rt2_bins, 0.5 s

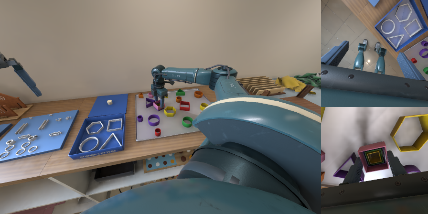R 480 -451 49, 0 0 -100, -98 18 0, 54. L 511 57 323, 0 0 -100, 0 -100 0, 110. Base. Head -46 40. Camera 89 -61 480, 53 -55 -64, -72 -70 0

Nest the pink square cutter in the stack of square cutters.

0 128 128 117 128 128 128 138 128 128 128 128 128 128 0 128 128 128 128 128
